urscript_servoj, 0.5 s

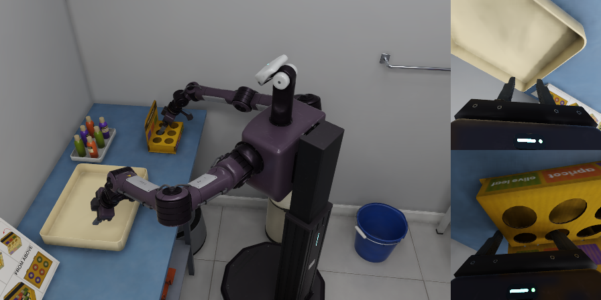R joints 74 -5 -29 8 -43 -36 28, 775 -45 834, 42 29 -86, -54 84 2, 100. L joints 26 111 -41 112 -44 -10 162, 458 559 938, 50 27 -82, -78 55 -30, 44. Torso joints 673. Base. Camera -544 962 2109, 50 -56 -66, -75 -66 -1
servoj([1.2939, -0.0803, -0.5078, 0.1371, -0.7498, -0.6302, 0.4829]) # right
rq_move(24) # right
servoj([0.4577, 1.9373, -0.7209, 1.9474, -0.7665, -0.1800, 2.8248]) # left
rq_move(152) # left
set_torso([0.673])
set_base([0.000, 0.000, 0.0000])

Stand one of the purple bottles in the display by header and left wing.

servoj([1.1880, 0.1023, -0.6907, 0.5833, -0.9959, -0.6328, 0.8743]) # right
rq_move(117) # right
servoj([0.4584, 1.9385, -0.7222, 1.9491, -0.7660, -0.1799, 2.8257]) # left
set_base([0.000, 0.000, -0.0001])
